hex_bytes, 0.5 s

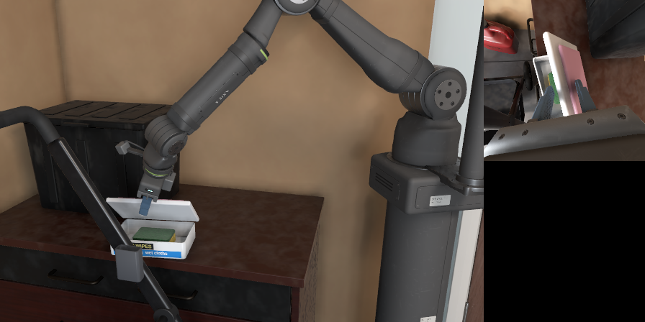R -232 434 1042, -32 85 41, 11 -40 91, 43. Camera 563, 0 30 95, 100 0 0

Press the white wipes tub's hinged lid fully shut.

77D5C293B7357FB7AC9D1
